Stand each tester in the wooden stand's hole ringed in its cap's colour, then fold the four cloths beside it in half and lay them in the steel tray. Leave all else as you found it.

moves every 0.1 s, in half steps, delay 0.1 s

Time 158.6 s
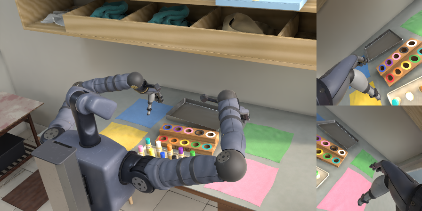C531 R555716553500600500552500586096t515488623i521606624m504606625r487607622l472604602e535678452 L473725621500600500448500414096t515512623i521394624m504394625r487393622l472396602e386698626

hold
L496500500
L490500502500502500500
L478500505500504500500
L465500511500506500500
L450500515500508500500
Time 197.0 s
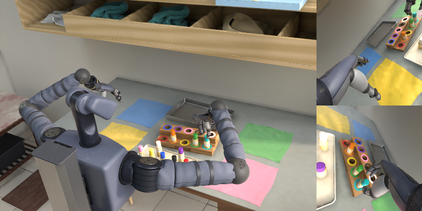C531 R531752597500600500468500595038t515521624i524573625m506573625r490540566l478539559e549727500 L416725636500600500422500437096t515512623i521394624m504394625r487393622l472396602e324710613

R463482444
R455494434
R454500431
R454502431
R454504431
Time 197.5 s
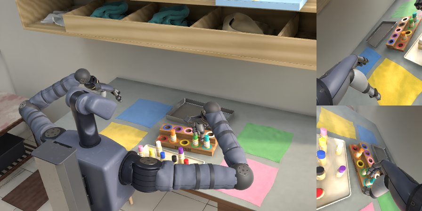C531 R521747583500600500468500595038t515520624i524573625m506573625r490540566l478539559e550725488 L416725636500600500422500437096t515512623i521394624m504394625r487393622l472396602e324710613

R454502431
R453502433e495478438
R455506434
R459514440
R472530459
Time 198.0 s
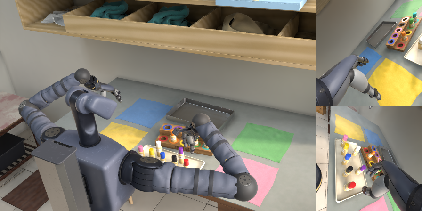C531 R509748564500600500468500595038t515520624i524573625m506573625r490540566l478539559e549720471 L416725636500600500422500437096t515512623i521394624m504394625r487393622l472396602e324709613

R486544478
R495544491
R499536497
R500526500
R500514500
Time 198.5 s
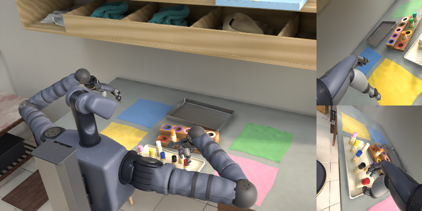C531 R504758557500600500468500595038t515520624i524573625m506573625r490540566l478539559e547720463 L416725636500600500422500437096t515512623i521394624m504394625r487393622l472396602e324709613

R502506501
hold
hold
hold
Rt500508500i500491500m500491500
Rt500511500i500488500m500488500
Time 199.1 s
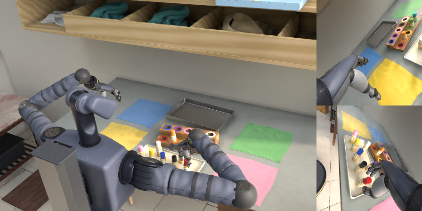C531 R505760557500600500468500595038t515521624i524573625m506573625r490540566l478539559e547720463 L416725636500600500422500437096t515512623i521394624m504394625r487393622l472396602e324709613

Rt500511500i500488500m500488500
Rt500505501m500494500
Rt500499500i499499500m500499500
Rt500504498i499498499m500498498r500500499
Rt501511496i499496498m500495497r500500497l501500497
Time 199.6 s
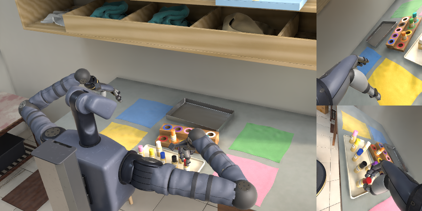C531 R505760557500600500468500595018t515529625i524561626m506562626r490540566l478539559e547720463 L416725636500600500422500437096t515512623i521394624m504394625r487393622l472396602e324709613

Rt501514496i499494498m500494497
Rr500500497
Ri499493498m500493497r500500497l501501498
Rl501501498
Rr500500497l500500498
Rt500510497i499495498m500494498l500500498
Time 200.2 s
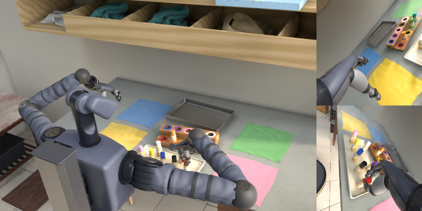C531 R505760557500600500468500595015t516531624i524560625m506561625r490540561l479540555e547720463 L416725636500600500422500437096t515512623i521394624m504394625r487393622l472396602e324709613

Rt500508498i499496499m500495499r500501497l500500498
Rl500501498
R500496500r500501498l500501498
R500492500r500501498
R500482500
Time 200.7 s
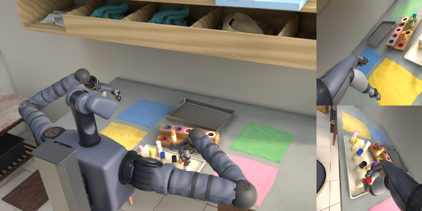C531 R505759557500600500468500595015t515531624i524560625m506561626r490541557l478541552e547720463 L416725636500600500422500437096t515512623i521394624m504394625r487393622l472396602e324709613

R498470499
R498456499r499502499l500501499
R500444500t500510497m500494497
R499432502t500512497i499495498
R499422502t501513496i499494498m499493497
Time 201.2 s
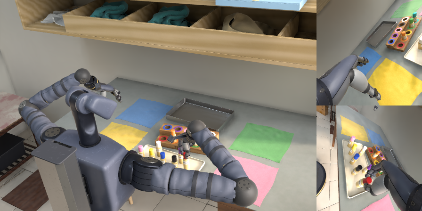C531 R505748557500600500468500595015t515531624i524560625m506561625r490543556l478542551e548719465 L416725636500600500422500437096t515512623i521394624m504394625r487393622l472396602e324709613

R495422511
R488430527
R480450550e515494590
R474478569
R469498580
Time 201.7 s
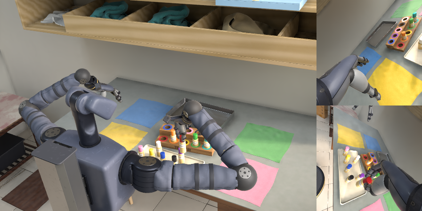C531 R501730565500600500468500595015t515531624i524560625m505561625r490543556l478542551e551717481 L416725636500600500422500437096t515512623i521394624m504394625r487393622l472396602e324709613

R466504581
R467504579
R467504579
R467504579
R466502581
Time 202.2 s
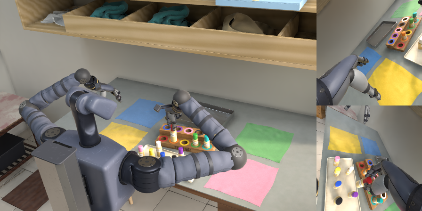C531 R492731588500600499468501595015t515531624i524560625m505561625r490543556l478542551e548718509 L416725636500600500422500437096t515512623i521394624m504394625r487393622l472396602e324710613

R466502581
R467504579
R469504580
R469504580
R471518570
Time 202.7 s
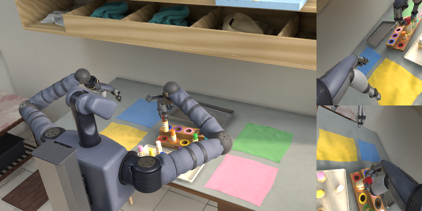C531 R483732610500600499468501595015t515531624i524560625m505561625r490543556l478542551e539717530 L416725636500600500422500437096t515512623i521394624m504394625r487393622l472396602e324710613

R478542554e477510531
R488562532e487524514
R497564512
R500558500
R502548496
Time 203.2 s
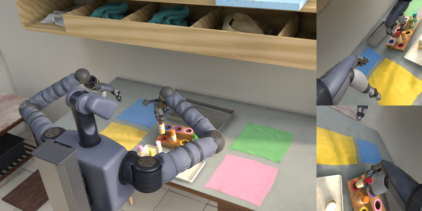C531 R478746621500600499468501595015t515531624i524560625m505561625r490543556l478542551e533722538 L416725636500600500422500437096t515512623i521394624m504394625r487393622l472396602e324710613

R501534498
R500520500
R500510500
hold
Rt500512496
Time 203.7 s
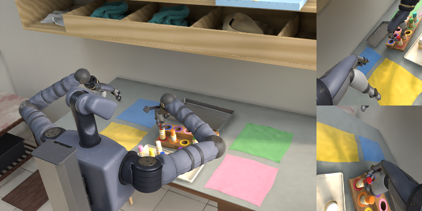C531 R478753621500600500468500595015t515531624i524560625m505561625r490543556l478542551e534727537 L416725636500600500422500437096t515512623i521394624m504394625r487393622l472396602e324710613

hold
hold
R500502500
R502504501
R502508501
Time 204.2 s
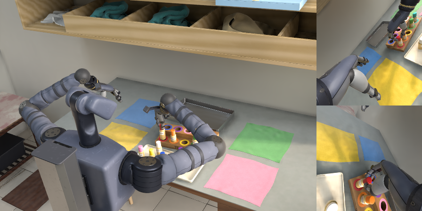C531 R478753621500600500468500595015t515531624i524560625m505561625r490543556l478542551e534727537 L416725636500600500422500437096t515512623i521394624m504394625r487393622l472396602e324710613

R501510498
R501508498
R500508500
R500508500
R500508500
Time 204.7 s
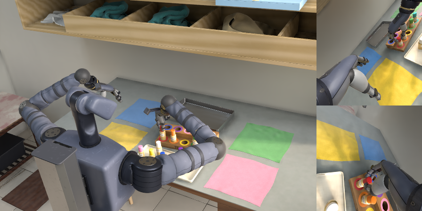C531 R479756621500600500468500595015t515531624i524560625m505561625r490543556l478542551e534728536 L416725636500600500422500437096t515512623i521394624m504394625r487393622l472396602e324710613

R500508500
R500508500
R500508500
R500508500
R500508500
